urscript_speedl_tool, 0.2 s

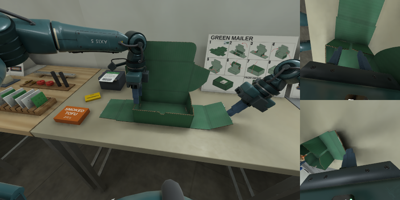R 327 339 346, -47 88 6, 84 47 -27, 0. L -51 298 399, -1 100 -4, 15 4 99, 48. Base. Head 9 38. Camera 381, 0 62 78, 100 0 0

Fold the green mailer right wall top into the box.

speedl(in_tool([-0.010, -0.080, 0.016, 0.87, -0.17, 0.24]), a=5) # right
rq_move(255) # right
speedl(in_tool([0.000, 0.000, 0.000, 0.00, 0.00, 0.00]), a=5) # left
rq_move(141) # left
set_base([0.000, 0.000, 0.00])
set_head([0.00, 0.00])
